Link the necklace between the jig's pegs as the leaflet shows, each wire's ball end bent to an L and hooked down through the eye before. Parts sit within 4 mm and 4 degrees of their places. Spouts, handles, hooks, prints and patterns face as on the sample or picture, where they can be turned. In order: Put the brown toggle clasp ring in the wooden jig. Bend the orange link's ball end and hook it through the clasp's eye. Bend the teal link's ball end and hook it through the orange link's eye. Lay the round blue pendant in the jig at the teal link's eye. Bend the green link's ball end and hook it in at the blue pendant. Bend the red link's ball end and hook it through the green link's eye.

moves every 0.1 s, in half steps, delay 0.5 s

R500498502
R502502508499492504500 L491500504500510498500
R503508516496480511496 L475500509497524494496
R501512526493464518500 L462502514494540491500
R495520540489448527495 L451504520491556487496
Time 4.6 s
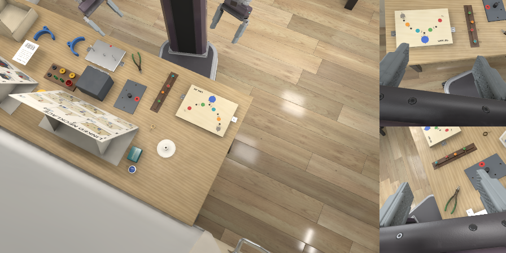C572 R407757437562564455435509424094e372651464 L514756422457572446424504565094e535646458

R485526548485430536500 L445506529489574484500
R472532552480414543496 L443510540486590482496
R456532547478408543500 L450514544484596481500
R444528537478410543496 L464516544484594481496
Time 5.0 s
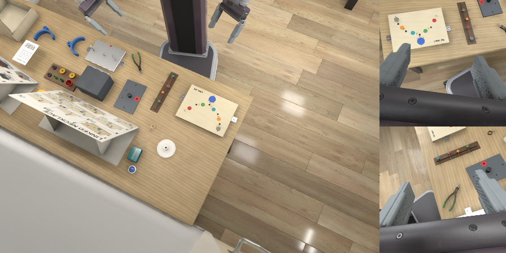C572 R407759440563568463447503415090e373651464 L509756424451573453437508578090e533646456

R432526526478408543500 L479518541484594481500
R421522511476404543496 L493518536484592481496
R415516494476402543500 L503518526482594481500
R413508480478404543496 L514520520482600481496
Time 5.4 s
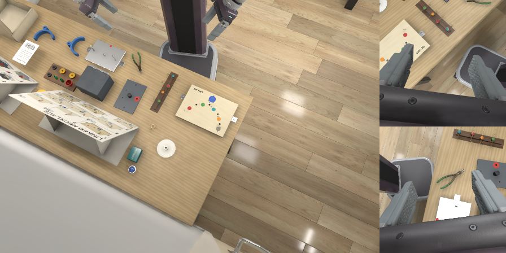C572 R401766451555583489509481402081e376649463 L497759432440578481499523597082e527646450

R416500465477406541500 L524520506482598481500
R419494451477404539496 L529518492482596481496
R425488439479406539500 L530514478482592483500
R431480428479406541496 L532510465482594483496
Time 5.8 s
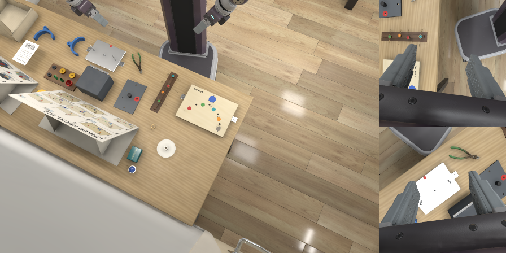C572 R384771453527596503576480438073e380647462 L494763439450586512567529568074e519646445

R443472417479406541500 L529506450482596481500
R454466409479406541496 L526504434482598481496
R467458403479404541500 L519500419482598481500
R483452403479406541496 L509494413482594481495
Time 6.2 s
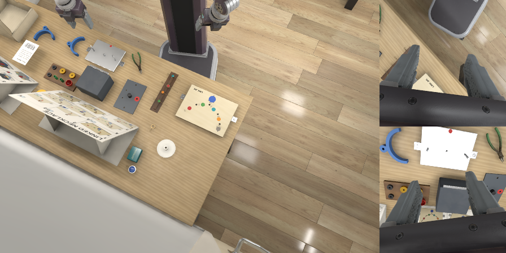C572 R366770443497600495600503507065e383646462 L500767437479594527598522500066e511646439

R497448401479406541500 L495490401482596479500
R514446404479408541496 L481484390481596477497
R529444407477408541500 L468478386481594477500
R543444416477408539496 L457476392482588479496
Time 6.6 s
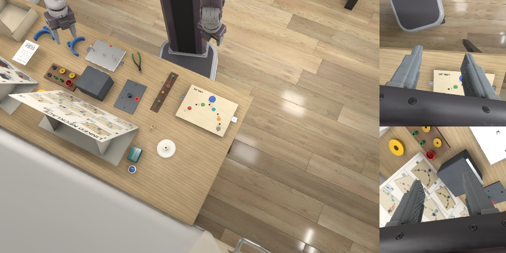C572 R356763423479593471565535568057e388646463 L505768422510598517572505431058e502647436

R559444425477406541500 L446472399482584479500
R574444432476402543496 L433468399481584477497
R583446445475402541500 L425466409481580477500
R588454462477406539496 L421466420482572479497
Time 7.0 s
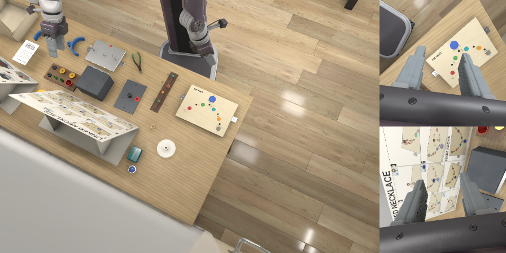C572 R358751401482580443492556582049e391646464 L500765398529595489505487401050e493649436

R592460480477408537500 L414464427482570479500
R597462495475404538496 L403460429481572477497
R596468514474402536500 L396458439479570478500
R593476529474402534497 L392458448479568478500
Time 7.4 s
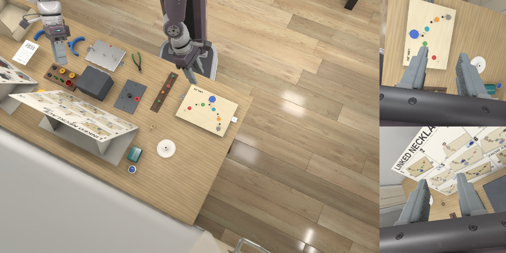C572 R373740386507567426425552541041e392645463 L485759376527587458443480421043e486652436

R579484540477410529500 L401462460480560480500
R562490545482422522500 L413466472482552483497
R545492540487438517500 L433474482486540489500
R531496535490454512500 L455482490488528492500
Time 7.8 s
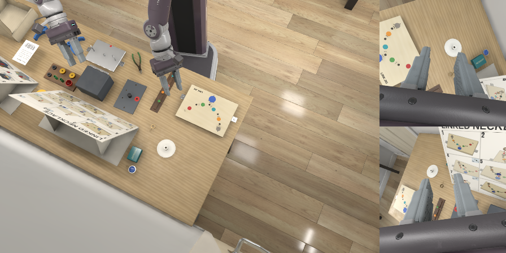C572 R393732384540562432408527471033e394644463 L463751361512576436407486465037e479655437

R519496525495470507500 L476488494493516495500
R509498513498486502497
R503498504500496500497
R502498502500500500500 L504498501
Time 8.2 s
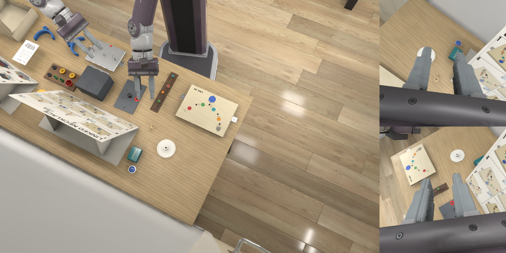C572 R407730392562563454438504422030e395644462 L443744354494566425400498505034e475657437

hold
hold
hold
hold
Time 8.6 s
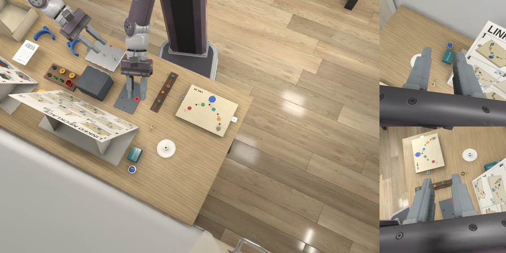C572 R409730395566565462449500414027e395644461 L439743353491564424401500513034e474658438

R505498503 L505496503
R505496503
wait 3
R502502502 L502500502
R502508502e502514502 L502506502e497506496
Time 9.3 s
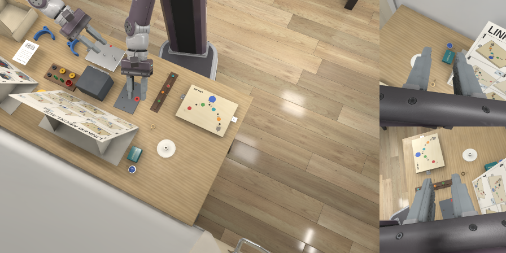C572 R409730395566565461449500414027e395644462 L440743353491564424401500512034e474657438

R502516502e503524504 L503516504e498516498
R502522502e500528502 L503526504e500528500
R503530504e500534500 L502532502e500536500
R503540504e500542498 L502540502e500542498
R502548502e497548496 L502546502e500548498
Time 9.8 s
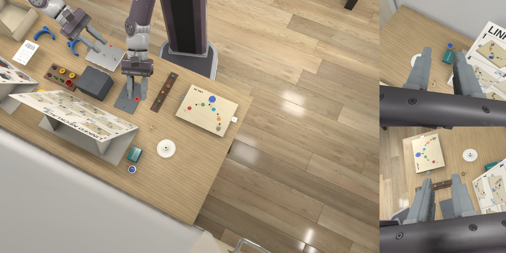C572 R409730395566565461449500414027e395645462 L440743353491564424401500512034e474658437

R502554502e497550494 L502552502e497552496
R502550502e497548496 L502550502e497548496
R502542502e500544498 L503542504e500544500
R502540502e500542500 L501540504e500544500
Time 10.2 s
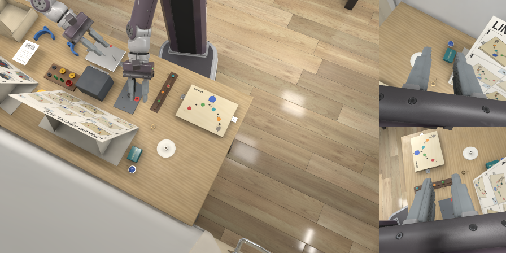C572 R410737396566565461449500414027e396653462 L440750353491564424401500512034e474665437

R503540504e500544500 L500542502e500544498
R500542502e500544500 L502542502e500546498
R500542502e500544498 L502542502e500544500
R502538502e500542500 L502536502e500540500
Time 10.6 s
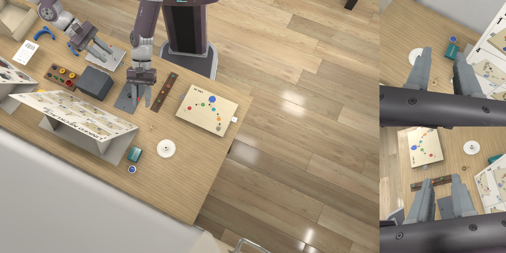C572 R410748395566565461449500414027e395663461 L440762353491564424401500512034e474676437

R502538502e500542500 L502538502e500542500
R502540502e500542500 L502542502e500544500
R502542502e500544498 L502542502e500544498
R502538502e500542500 L502538502e500542500
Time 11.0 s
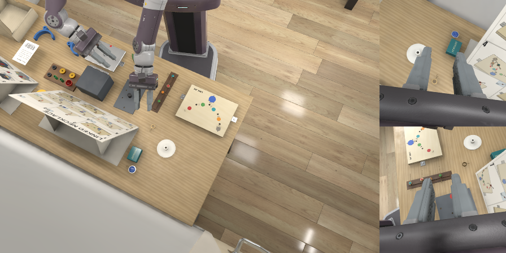C572 R409758395566565461449500414027e395673461 L440771354491564424401500512034e474686437

R502536502e500540500 L502536502e500540500
R503540504e500542500 L501540504e500542500
R502540502e500542500 L500540502e500542500
R500540502e500542498 L502540502e500542498
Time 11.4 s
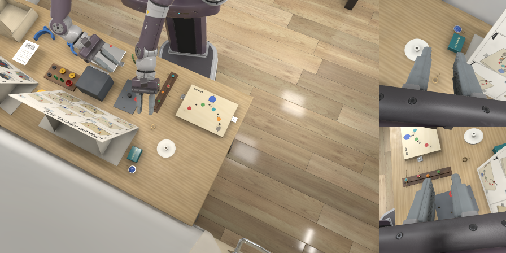C572 R410768395566565461449500414027e395683461 L440781353491564424401500512034e474695437

R500538502e500542500 L502538502e500540500
R502540502e500544500 L502540502e500544500
R502540502e500544498 L502540502e500544500
R502542502e500544498 L502542502e500544498
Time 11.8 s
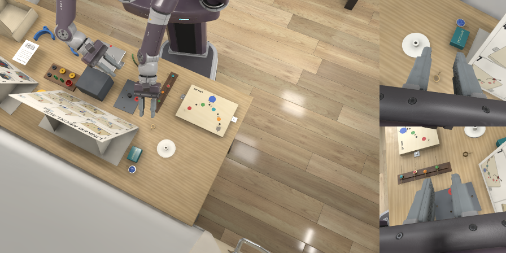C572 R410777396566565461449500414027e395692461 L440790354491564424401500512034e474705437

R502540502e500542498 L502540502e500542498
R502534502e500538500 L500534502e500538500
R502528502e501536504 L500528502e502534502
R500518502e503528506 L502518502e502526502
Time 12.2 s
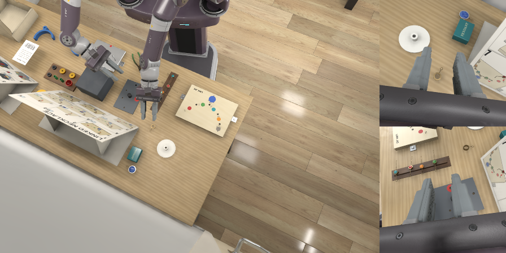C572 R410786395566565461449500414027e395701461 L440799354491564424401500512034e474714437

R501510504 L502510502e502514500
hold
R502500502
hold
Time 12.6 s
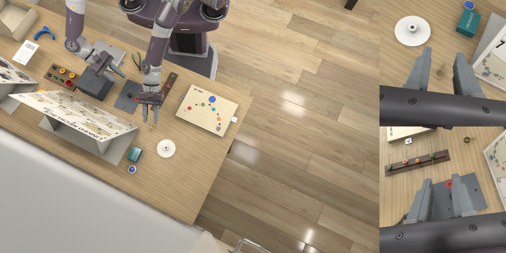C572 R410795395566565461449500414027e396710462 L440808354491564424401500512034e474722437

hold
L500514502500502500500
L498532502
L498546500500504500500
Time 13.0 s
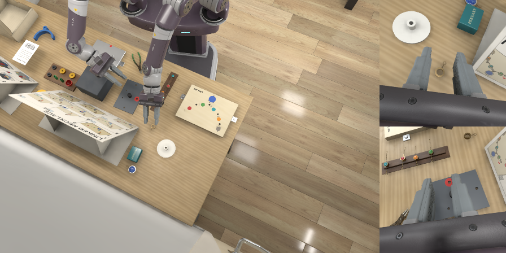C572 R409797396566565461449500414027e396712462 L440810353491564424401500512034e474724437

L498552498500506500500
L498544500
L500528502
L500514502
L502506502
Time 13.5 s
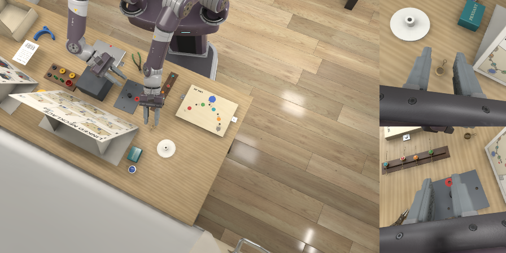C572 R410797396566565461449500414027e396712462 L439815353490564424401500513034e473729436

hold
hold
hold
L500498502500500500466
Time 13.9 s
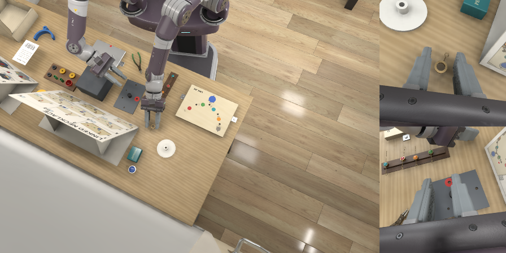C572 R410797396566565461449500414027e396712462 L439824353488565424401500515034e472734434

hold
hold
L502498502
hold
hold
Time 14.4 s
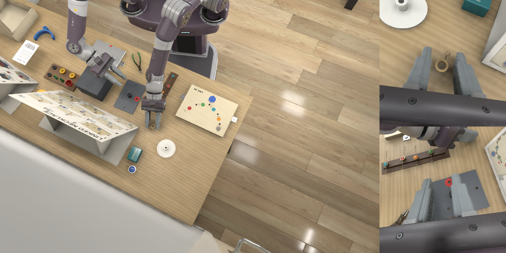C572 R410797396566565461449500414027e396712462 L439824353488564424401500516034e472734434

L502488502
L500478502
L500470502
L502466502
L502464500
L502470502
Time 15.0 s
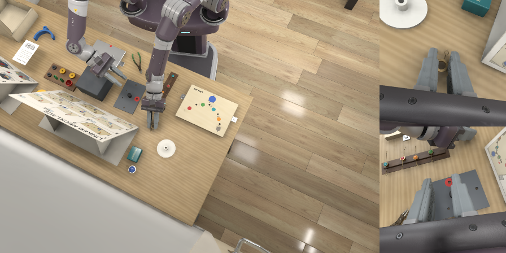C572 R410797396566565461449500414027e396712462 L439824353488565425401500516019e472734434

L502480502
hold
hold
hold
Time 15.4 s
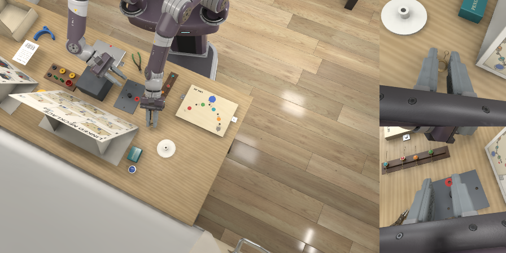C572 R410797396566565461449500414027e396712462 L439817353488564424401500516019e473729436

B500502499
B502508497
B504518493
B505527489
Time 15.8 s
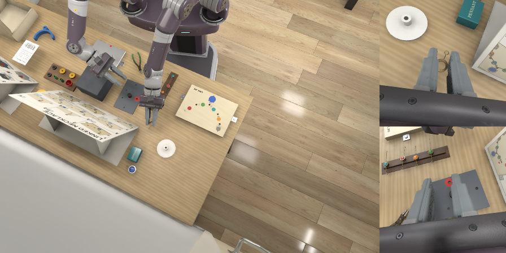C572 R410797396566565461449500414027e396712462 L439814353488565425401500516019e474727436

B507536485
L504498501 B509543482
B511549480
B512556477
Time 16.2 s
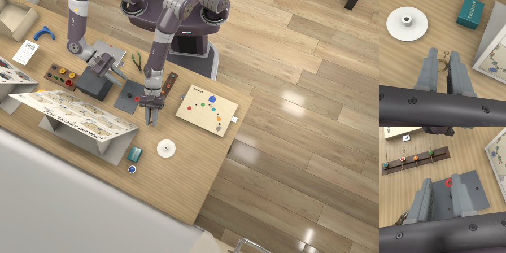C572 R411797395566564461448500414027e399712462 L440814352488564425401501517019e477727435

B513560475
B514564473
B514565473
B514566473
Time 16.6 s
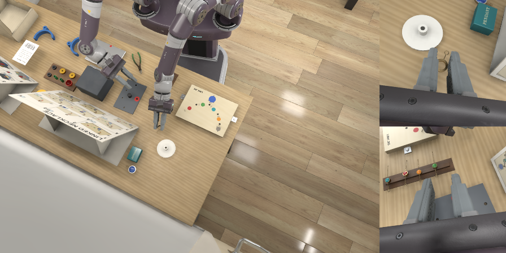C572 R424797391563565457444500417027e414712458 L450814347484564425402500522019e491727427

B514565473
B514564473
B513560475
B512556477
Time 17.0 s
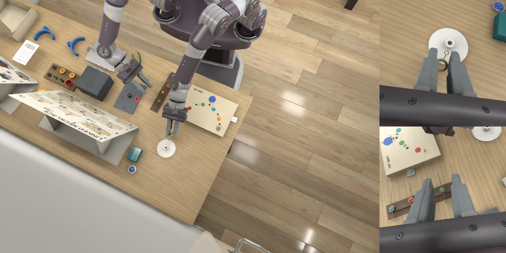C572 R442797384559565452437500422027e437712452 L464814338477565427405500530019e511727415

B510550480
B509543482
B508537484
B506528489
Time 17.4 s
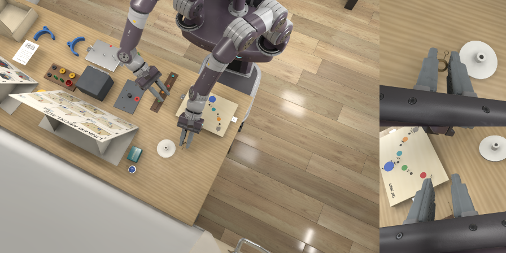C572 R459797375555565447431500428027e460712443 L478814327472565429407500537019e530727400

B504519492
B502510496
hold
hold
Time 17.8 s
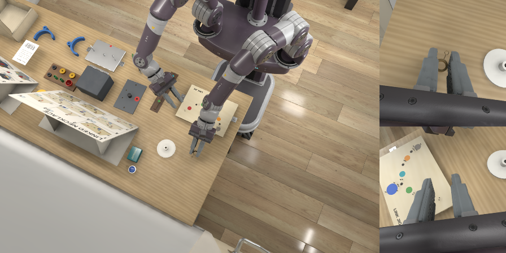C572 R471797368552565444427500432027e476712436 L487814319467565431410500543019e543727389

hold
hold
hold
L502478502
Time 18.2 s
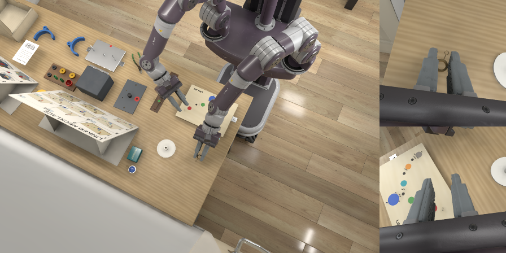C572 R474797366551565444426500433027e480712434 L489814317466565431410500544019e547727386

L500456502500502500500
L493442503500508500500
L483440505500516500500
L471460508500526500500
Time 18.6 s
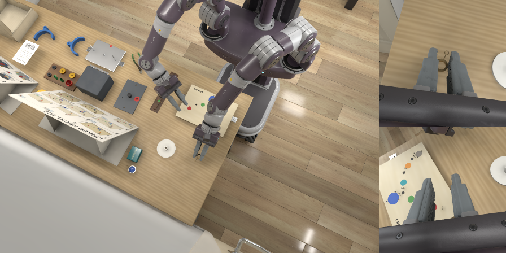C572 R473797366551565444426500433027e480712434 L489814317467565431410500544019e547727386

L461484510500534502500
L461496510500538502500
L468498512500538502500
L481498516502536500500
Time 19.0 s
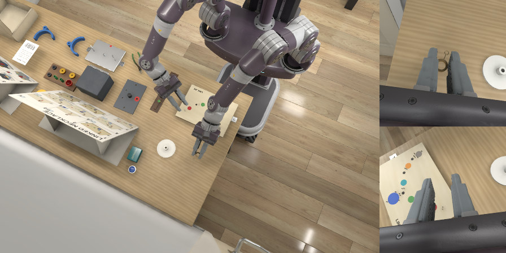C572 R473797366551565444426500433027e480712434 L486803318462564433413500550019e550720388

L489498518502536500500
L500500518500536502500
L508498521500538502500
L512498520500538502500
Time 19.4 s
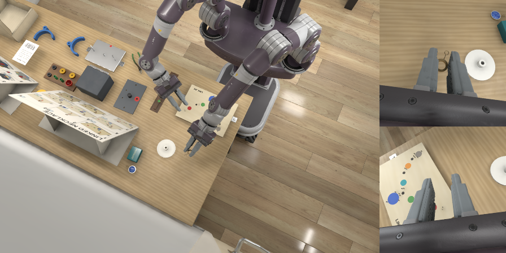C572 R473797366551565444426500433027e480712434 L478801320445564446430500571019e553724387

L516498519500538500500
L516498521500538500500
L516498521500536500500
L519500523500536500500
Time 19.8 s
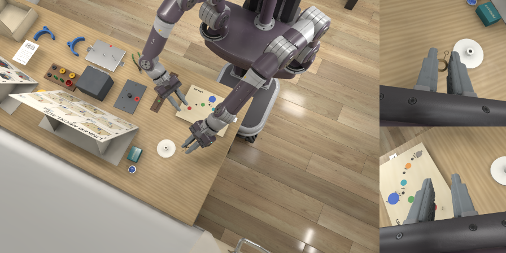C572 R473797366551565444426500433027e480712434 L477801324433564463452500588019e561735389

L521500522502536502500
L520500520502536500500
L518498521500538500500
L518498521500538500500
